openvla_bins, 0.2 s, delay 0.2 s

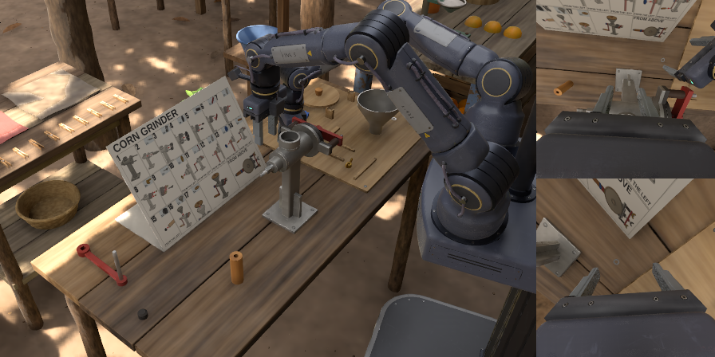R 51 -90 1632, -9 83 55, -24 -55 80, 96. L -6 -108 1398, 1 77 64, 62 -51 60, 43. Base. Camera 1856, -1 -77 -64

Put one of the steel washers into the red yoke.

128 129 129 128 128 126 222 128 128 128 128 128 128 101 128 128 128
